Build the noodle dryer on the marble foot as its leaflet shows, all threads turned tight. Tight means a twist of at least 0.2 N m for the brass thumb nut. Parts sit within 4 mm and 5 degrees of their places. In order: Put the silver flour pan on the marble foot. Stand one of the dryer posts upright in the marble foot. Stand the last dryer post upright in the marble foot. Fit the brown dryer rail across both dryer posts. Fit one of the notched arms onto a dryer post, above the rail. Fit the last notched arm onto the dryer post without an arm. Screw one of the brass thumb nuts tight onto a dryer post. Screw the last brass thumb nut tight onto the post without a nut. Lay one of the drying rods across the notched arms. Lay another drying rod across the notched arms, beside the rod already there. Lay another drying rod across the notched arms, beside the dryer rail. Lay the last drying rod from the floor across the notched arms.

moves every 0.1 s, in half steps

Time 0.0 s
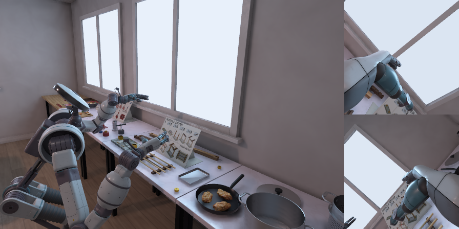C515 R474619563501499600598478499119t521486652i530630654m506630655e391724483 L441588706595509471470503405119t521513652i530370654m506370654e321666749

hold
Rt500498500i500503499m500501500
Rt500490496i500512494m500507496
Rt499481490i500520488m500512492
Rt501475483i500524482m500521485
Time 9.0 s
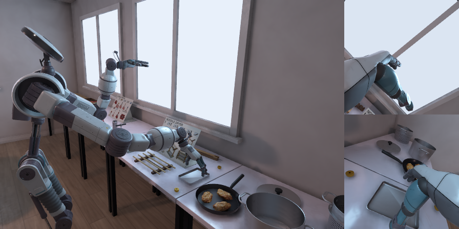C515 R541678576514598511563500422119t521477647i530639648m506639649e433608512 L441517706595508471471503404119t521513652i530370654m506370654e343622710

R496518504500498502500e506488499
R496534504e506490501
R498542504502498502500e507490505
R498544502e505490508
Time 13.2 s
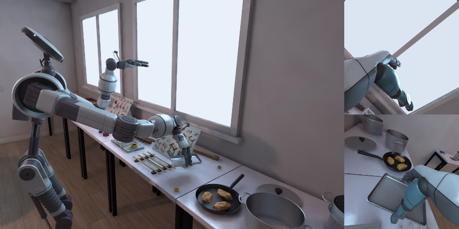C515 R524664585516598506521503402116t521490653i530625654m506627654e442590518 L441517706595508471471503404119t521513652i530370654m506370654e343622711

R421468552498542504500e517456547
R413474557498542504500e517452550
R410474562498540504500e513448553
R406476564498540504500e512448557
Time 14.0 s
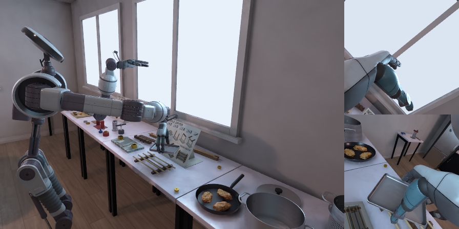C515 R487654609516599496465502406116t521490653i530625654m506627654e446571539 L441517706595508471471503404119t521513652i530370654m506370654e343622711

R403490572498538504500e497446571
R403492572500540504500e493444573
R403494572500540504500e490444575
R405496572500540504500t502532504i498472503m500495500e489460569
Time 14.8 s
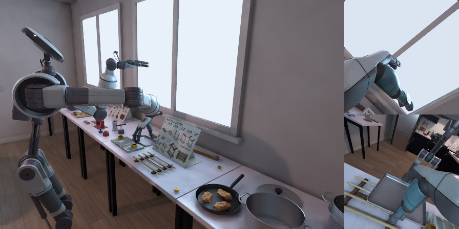C515 R450653637511599487421501439115t521489653i530624655m506626654e443560563 L441517706595508471471503404119t521513652i530370654m506370654e343622711

R430510560500542502500
R435514553500540502500
R449512548500540502500e493536509
R458516541500542502500
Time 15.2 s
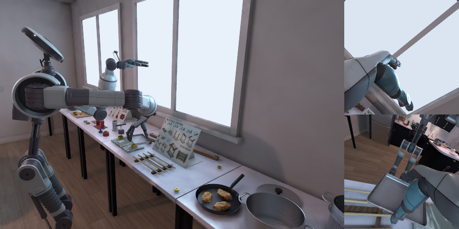C515 R437655648507599484407501463115t521489653i530624655m506626654e442565568 L441516706595508471471503404119t521513652i530370654m506370654e343622711

R467520532500540502500
R474516525500534500500
R482512520500528500500
R487508513500520500500
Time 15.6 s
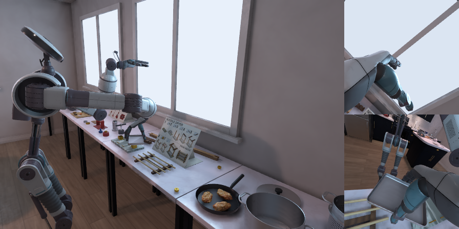C515 R431658653503598482401501487115t521489653i530624655m506626654e441570568 L441517706595508471471503404119t521513652i530370654m506370654e343622710

R493506507
R496502502502504500500
hold
hold
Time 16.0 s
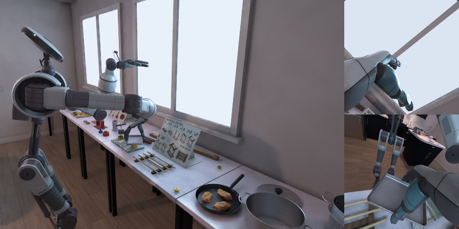C515 R430659654502598483400501492115t521489653i530624655m506626654e441570567 L441517706595508471471503404119t521513652i530370654m506370654e343622710

R500498500500500502500t502531505i499472504
hold
hold
B501499503
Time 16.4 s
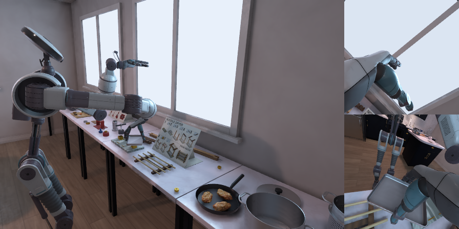C515 R430659654501599483400500492116t521489653i530624655m506626654e441571567 L441517706595508471471503404119t521513652i530370654m506370654e343622710

B504496512
B508491526
B512486541
B516481553
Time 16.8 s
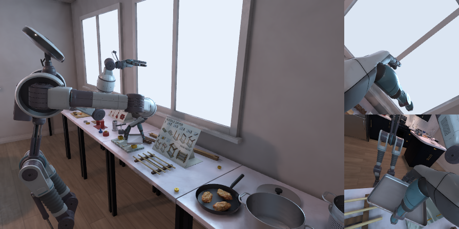C515 R429659660502599483401500486116t521489653i530624655m506626654e445571574 L436516713597508477477503403119t521513652i530370654m506370654e338622711

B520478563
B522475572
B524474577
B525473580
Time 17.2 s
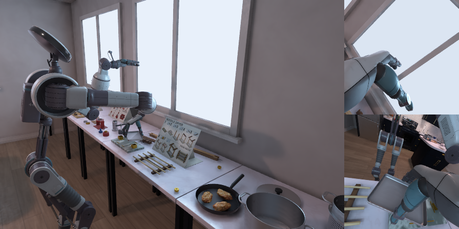C515 R422659678506599484406500466116t521489653i530624655m506626654e455571597 L419517731600508496496503400119t521513652i530370654m506370654e323622710

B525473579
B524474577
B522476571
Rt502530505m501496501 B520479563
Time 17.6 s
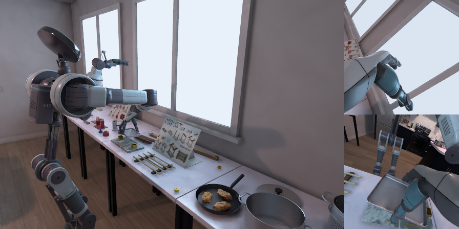C515 R411659697509598485415500447104t521496655i529617657m506624654e461571625 L397517748598509518518503402119t521513652i530370654m506370654e307622707

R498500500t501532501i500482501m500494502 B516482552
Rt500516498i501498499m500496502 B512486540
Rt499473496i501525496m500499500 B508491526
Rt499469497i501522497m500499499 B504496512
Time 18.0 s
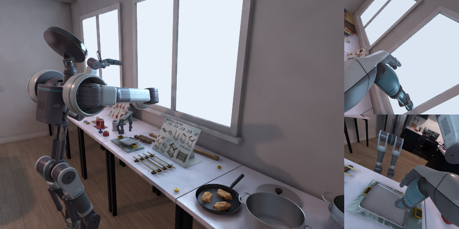C515 R403659706511598486423500437067t522523656i530603657m506619656e461571641 L383517755595509530530503405119t521513652i530370654m506370654e299622703

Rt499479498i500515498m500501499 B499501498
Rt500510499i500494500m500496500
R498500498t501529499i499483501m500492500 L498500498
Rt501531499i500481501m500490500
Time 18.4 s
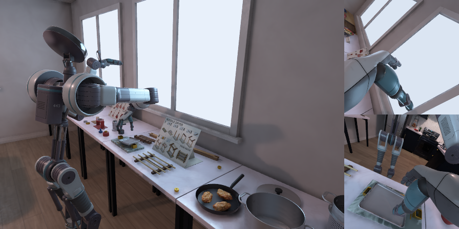C515 R403659706511599487422500437080t522512655i530610656m506616655e461571640 L383517754595508530529503404119t521513652i530370654m506370654e299622703

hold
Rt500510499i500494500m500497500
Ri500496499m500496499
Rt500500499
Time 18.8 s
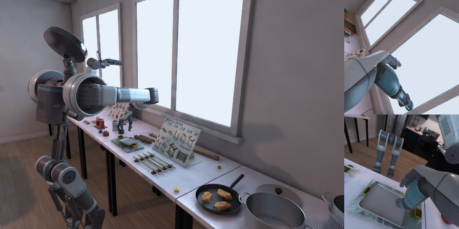C515 R403660706511599487422500437049t522533653i530597656m506609655e461571640 L383517755595509530529503404119t521513652i530370654m506370654e299622703

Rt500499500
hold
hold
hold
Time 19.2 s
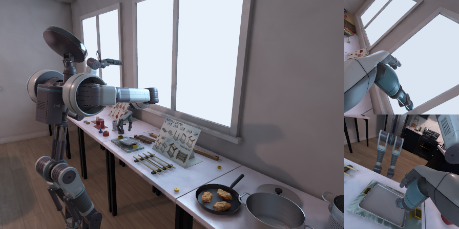C515 R403659706511599487422500437048t522532653i530595655m506606654e461571640 L383517755595508530530503404119t521513652i530370654m506370654e299622703

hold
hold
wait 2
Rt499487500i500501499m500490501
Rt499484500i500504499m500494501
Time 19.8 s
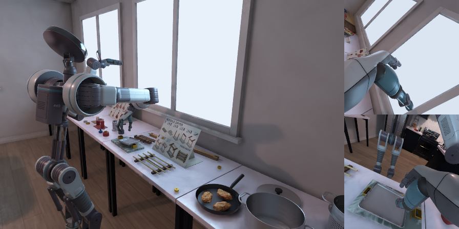C515 R403659706511599487422500437048t522532653i530595655m506606654e461571640 L383517755595508530530503404119t521513652i530370654m506370654e299622703

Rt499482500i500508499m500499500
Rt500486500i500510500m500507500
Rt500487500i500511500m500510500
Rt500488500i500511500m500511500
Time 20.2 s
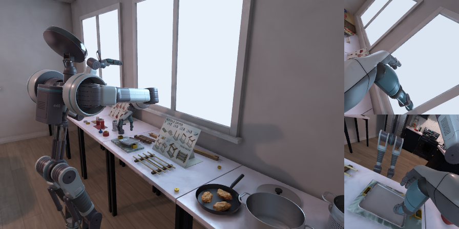C515 R403659706511599487422500437075t521510653i530606655m506606655e461571640 L383517755595508530530503404119t521513652i530370654m506370654e299622703

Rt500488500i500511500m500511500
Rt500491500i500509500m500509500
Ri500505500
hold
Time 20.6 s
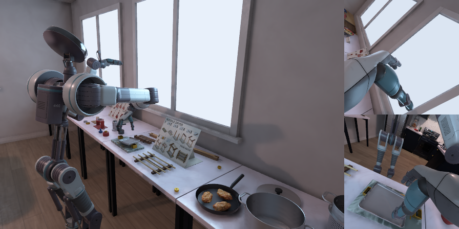C515 R403659706511599487422500437100t521498653i530618655m506618655e461571640 L383517755595508530530503404119t521513652i530370654m506370654e299622703

Rt500496500i500504500m500504500
Rt500493500i500507500m500507500
Rt500491499i500509500m500510500
Rt500490498i500510498m500511499
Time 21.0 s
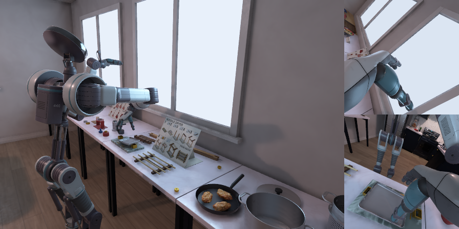C515 R403659706511599487422500437117t521489653i530627654m506626655e461571640 L383517755595508530530503404119t521513652i530370654m506370654e299622703

Rt500489496i500510496m500511497
Rt500489494i500511494m500511494
Rt500488493i500511493m500511493
Rt500489492i500512492m500511492
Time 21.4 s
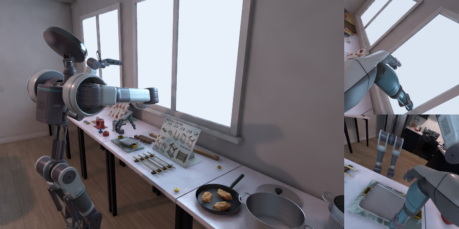C515 R403659706511599487422500437119t521476646i530639648m506640648e461571640 L383517755595508530530503404119t521513652i530370654m506370654e299622703

Rt497489493i500512491m500512492
Rt500488492i500512491m500512491
Rt501490491i500511490m500512490
Rt502488489i500511490m500511490
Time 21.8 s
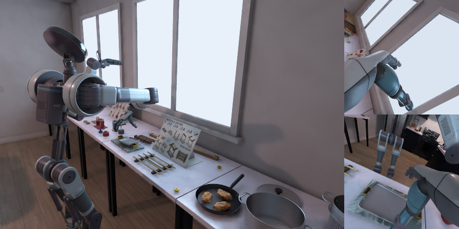C515 R403659706511599487422500437119t521462636i530654636m506655637e461571640 L383517755595508530530503404119t521513652i530370654m506370654e299622703

Rt501497498i500497503m500497503
R502508498498500498500t500509508i500490509m500490509
R506516495495500494500t500515512i500487511m500488511
R511532493493500491500t500514509i500489508m500489508
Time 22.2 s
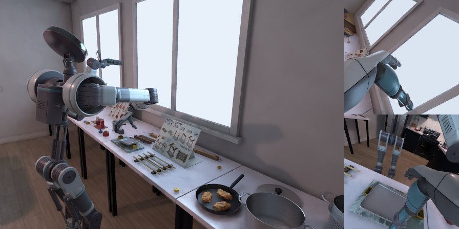C515 R404662705513598485422500437119t521469642i530646643m506647644e461571641 L383517755595509530530503404119t521513652i530370654m506370654e299622703

R515544490491500487500i500494504m500494504
R517554486488500485500t500504502i500495504m500494504
R517554486491498487500t500502501i500497502
R515552490493500491500t500502502
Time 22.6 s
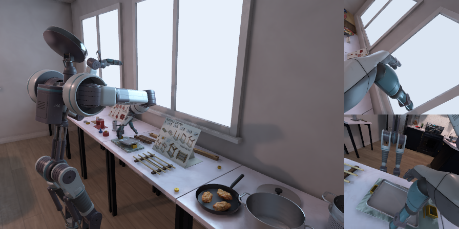C515 R408672702522595478423503437119t522476646i530640648m506640649e456576643 L383517755595509530530503405119t521513652i530370654m506370654e299622703

R509548493495500494500t500500501i500497501m500498500
R508540495t500504500i500492503m500495501
R506532495t500498498i500500501m500499500
R504520498t500501500i500502499m500501500
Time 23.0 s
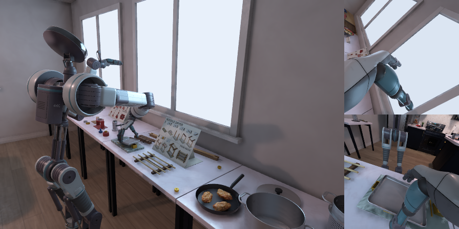C515 R409680701523594476423503437119t522477646i530636650m506637649e454581644 L383517755595508530530503405119t521513652i530370654m506370654e299622703

R500512498t500499500
R500506500
hold
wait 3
Rt500503502i500498502m500497502
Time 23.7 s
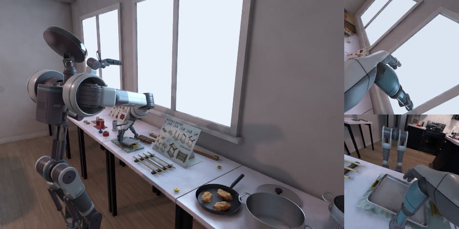C515 R409681701523594476423503437119t522477646i530639648m506639649e454582644 L383517755595508530530503404119t521513652i530370654m506370654e299622703

Rt500506504i500494504m500494504
Rt500509505i500491505m500491505
Rt500511505i500489505m500489504
Rt500511503i500489503m500489501
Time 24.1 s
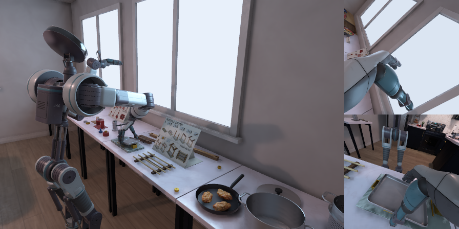C515 R409681701523594476423503437119t521485651i530631653m506630654e454582644 L383517755595508530530503404119t521513652i530370654m506370654e299622703

Rt500509502i500490502m500489501
Rt500497499i500497501m500501500
Rt500510503i500492503m500498501
Rt500524505i500485504m500494501
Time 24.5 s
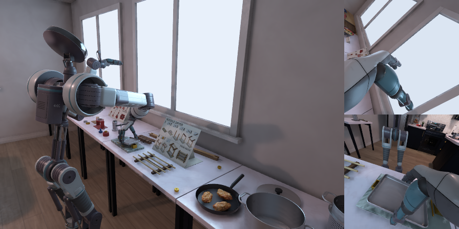C515 R409681701523594476423503437119t521487652i530625655m506626655e454582644 L383517755595508530530503404119t521513652i530370654m506370654e299622703

Rt501534505i499478504m500489501
R500498500
R500494500t501535505i499475502m500487500
R498486500
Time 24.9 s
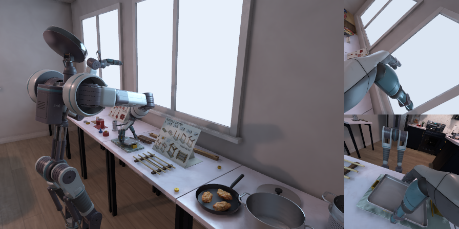C515 R409680701523594476423503437115t521489653i530624655m506625655e454581644 L383517755595509530530503404119t521513652i530370654m506370654e299622703

R494478503504500504500
R487478507507500509500i500478502
R481484512512500515500
R477492512512498517500
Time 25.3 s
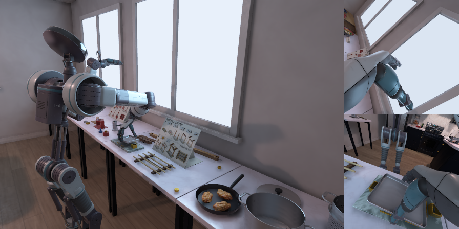C515 R407677703518596481423502437115t521488652i530623654m506624655e456580642 L383517754595508530529503404119t521513652i530370654m506370654e299622703

R483496510509498513500
R491498507505500510500
hold
R498500500
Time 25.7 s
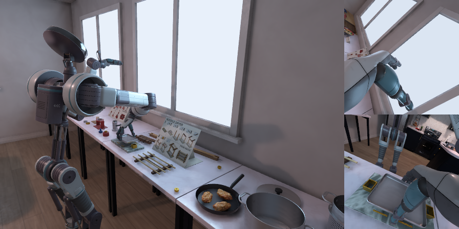C515 R404676705511598485423499436115t522488652i530623654m506624655e458581641 L383517755595508530530503404119t521513652i530370654m506370654e299622703

hold
hold
hold
R498504500504498502500
R498512498506498503500
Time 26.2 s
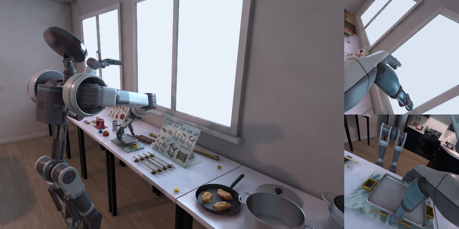C515 R404677705511599487423500436115t522488652i530623654m506624655e458581641 L383517755595508530530503404119t521513652i530370654m506370654e299622703

R500524496506498503500
R500532498504498504500
R500532500
R500524500
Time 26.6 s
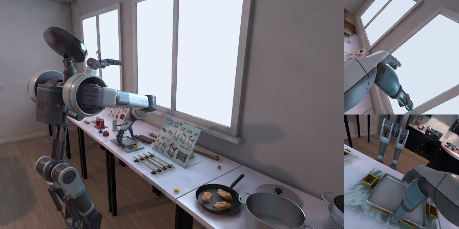C515 R404683704509599490424500435115t522488652i530623654m506624655e458584640 L383517755595509530530503404119t521513652i530370654m506370654e299622703

R500514500
R500508500
R500504500
hold
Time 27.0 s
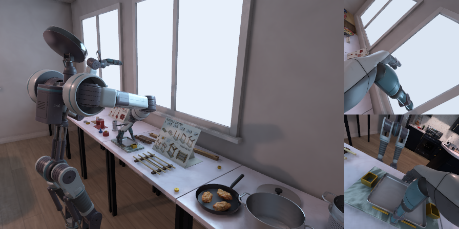C515 R404685704509599490424500435115t522488652i530623654m506624655e457585640 L383517754595508530530503404119t521513652i530370654m506370654e299622703

hold
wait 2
Rt500518504i500489502m500494501 Lt500497501i500503501m500503500
R500500500t500499500i500499500m500499500 Lt500494501i500507501m500507500
R500498500i500501500m500501500 Lt500490501i500510501m500510500
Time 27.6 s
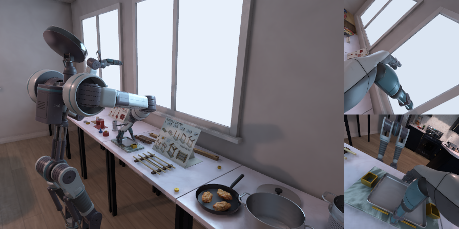C515 R404685704509599490424500435116t522487652i530624654m506624655e457585640 L383517755595508530530503404117t522511653i530374655m506373654e299622703

Lt500489501i500510500m500511500
R500496500t500501500i500501500m500501500 Lt500489500i500510500m500511500
R500494500t501500500i500501500m500502500 Lt500489500i500510500m500511500
R500480500t500496498i500501501m500506500 Lt500490500i500510500m500511500
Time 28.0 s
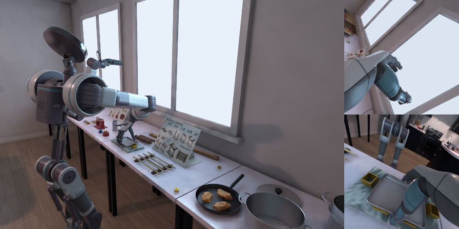C515 R404684704509599490424500435119t522486652i530625654m506626655e458585640 L383517755595508530530503404090t522497653i530387655m506387654e299622703

R500464500t500492496i500510497m500510498 Lt500490500i500511500m500511500
R502440500502496500500t499492495i500511495m500510496 Lt500489500i500511500m500511500
R506424499502490498500t499496497 Lt500490500i500511500m500511500
R514406499502484498500t502499500e518434502 Lt500491500i500504500m500505500
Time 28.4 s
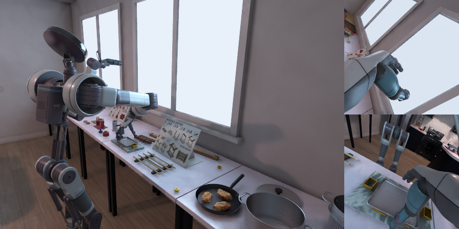C515 R404673705510599491426501433119t521478647i530636650m506636651e461578639 L383517755595508530529503404064t522484654i530401655m506400655e299622703

R522400498504476496500t499501500i500501499 Lt500498500i500504500m500505500
R530398497505468493500t501500500 Lt500498500m500502500
R538402494505464491500t502500500 Li500503500m500501500
R545410487505464491500t500499500 Lt500492499i500507499m500503499
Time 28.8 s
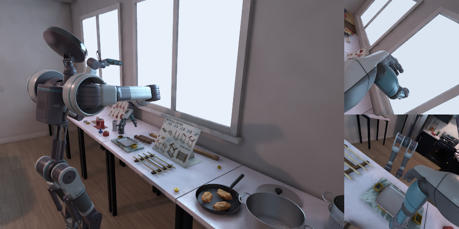C515 R410653704515599498441507419119t523479648i530636649m506637651e465563639 L383517755595508530529503404056t522481654i530405655m506404654e299622703

R551416485507462489500t499500500 Lt500499500i500501500m500501500
R552420483507462489500 L506508497500504502500i500499500
R554422480509462487500 L514518495501508506500
R558426478509464487500 L523536492499512512500t500501500m500499500
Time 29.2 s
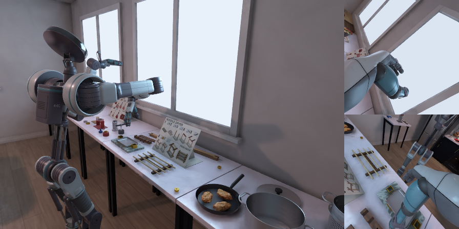C515 R421636701521597508465515407119t522479648i530637649m506637651e471549634 L384519754596510527527503404053t522479653i530406655m506405654e299623703

R562428474509464487500e532430461 L535552486500518516500i500499500
R567430469509464487500e535432452 L545572485500524520500
R571432467509464487500e538436444 L553586487500526520500
R573434464509464487500 L557594488502526522500
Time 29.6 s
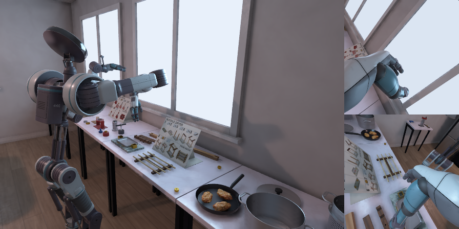C515 R434621696526594521492524403119t522479648i530637649m506637651e478536624 L393533751597522513512506401054t522479653i530405655m506405654e294626700

R575436462511464487500 L557598488502526522500
R576438460511464487500 L557598492502524520500
R578440458511464485500 L558598494502522518500
R580444456511464485500e541458407 L558600494504522518500e484518484
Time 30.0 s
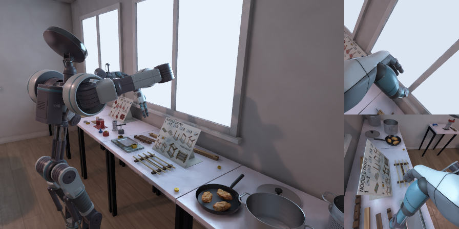C515 R450608688526590536520531407119t522479648i530637649m506637651e488526607 L405553748593536497494508401054t522479653i530405655m506405654e290631696

R582448453511466485500e542462399 L556600496504520516500e486514485
R580450454511466485500e541470391 L556600498504520516500
R579454452511466485500e540482385 L558600498504520516500
R579456452511466485500e538490379 L558600500504520516500
